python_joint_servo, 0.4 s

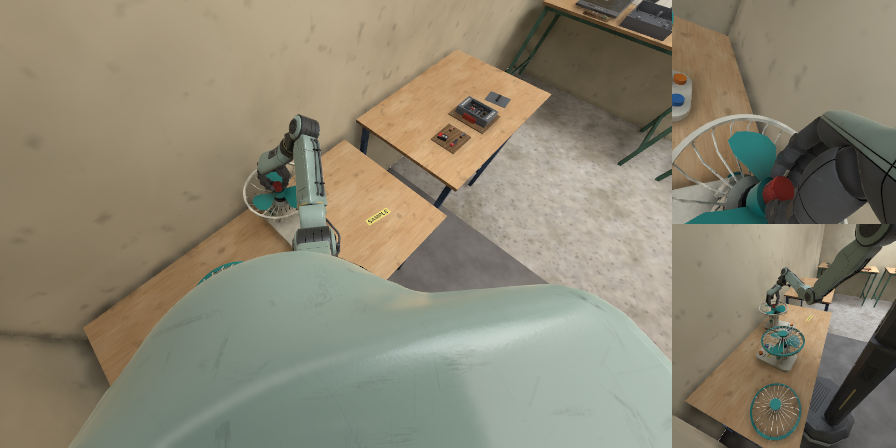R joints 17 32 73 37 -98 -74, 674 -54 231, -1 0 -100, 42 91 -1, 23, tips 19 35 149, 31 77 150, 8 77 150, -13 48 75. Torso joints 754. Base. Camera 89 -26 975, 42 -19 -89, -40 -92 0
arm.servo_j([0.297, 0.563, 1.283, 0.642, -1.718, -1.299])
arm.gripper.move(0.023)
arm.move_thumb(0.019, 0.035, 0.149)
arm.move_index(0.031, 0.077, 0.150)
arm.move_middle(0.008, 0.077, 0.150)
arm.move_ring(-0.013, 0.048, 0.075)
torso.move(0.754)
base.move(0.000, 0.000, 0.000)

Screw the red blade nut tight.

arm.servo_j([0.259, 0.378, 1.587, 0.443, -1.490, -0.720])
arm.gripper.move(0.008)
arm.move_thumb(0.022, 0.055, 0.143)
arm.move_index(0.030, 0.068, 0.148)
arm.move_middle(0.008, 0.066, 0.146)
arm.move_ring(-0.013, 0.049, 0.070)
